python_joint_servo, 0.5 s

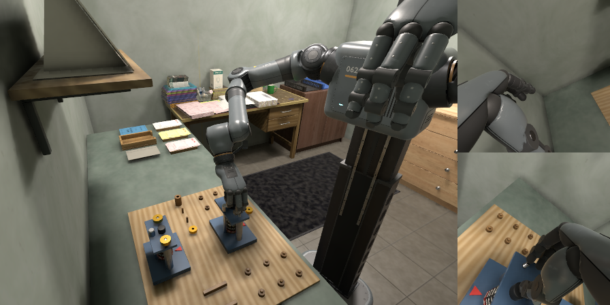R joints 35 67 -55 113 84 -45 -30, 504 -158 157, 0 0 -100, 31 95 0, 28, tips 18 25 123, 26 69 125, 6 69 125, -13 40 67. L joints 153 73 -131 113 106 -57 56, 575 181 587, 0 0 -100, -100 -1 0, 96, tips 17 13 122, 29 -106 123, 6 -107 125, -18 -107 121. Torso joints 829. Base. Camera 917 282 674, -57 -66 -48, -76 65 1
right.servo_j([0.619, 1.164, -0.961, 1.966, 1.475, -0.790, -0.517])
right.gripper.move(0.028)
right.move_thumb(0.018, 0.025, 0.123)
right.move_index(0.026, 0.069, 0.125)
right.move_middle(0.006, 0.069, 0.125)
right.move_ring(-0.013, 0.040, 0.067)
left.servo_j([2.677, 1.283, -2.289, 1.965, 1.855, -0.994, 0.976])
left.gripper.move(0.096)
left.move_thumb(0.017, 0.013, 0.122)
left.move_index(0.029, -0.106, 0.123)
left.move_middle(0.006, -0.107, 0.125)
left.move_ring(-0.018, -0.107, 0.121)
torso.move(0.829)
base.move(0.000, 0.000, 0.000)

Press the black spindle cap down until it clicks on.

right.servo_j([0.584, 1.246, -0.925, 2.056, 1.512, -0.782, -0.523])
right.gripper.move(0.044)
right.move_thumb(0.016, 0.015, 0.123)
right.move_index(0.027, 0.076, 0.124)
right.move_middle(0.006, 0.075, 0.125)
right.move_ring(-0.013, 0.040, 0.066)
left.servo_j([2.687, 1.290, -2.289, 1.973, 1.854, -1.000, 0.979])
base.move(0.000, 0.000, 0.001)
